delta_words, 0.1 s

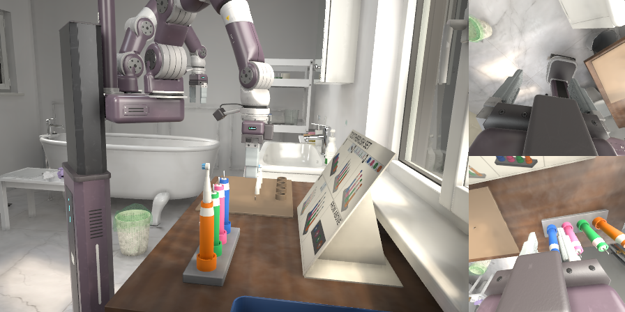R 48 190 817, -1 100 0, -13 0 -99, 43. L -174 52 1675, 0 100 0, 56 0 -83, 94. Base. Camera 370, 0 19 98, 100 -3 0

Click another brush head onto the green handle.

R right 6 down 6 away 54 tipaway 0 L right 0 tipaway 0
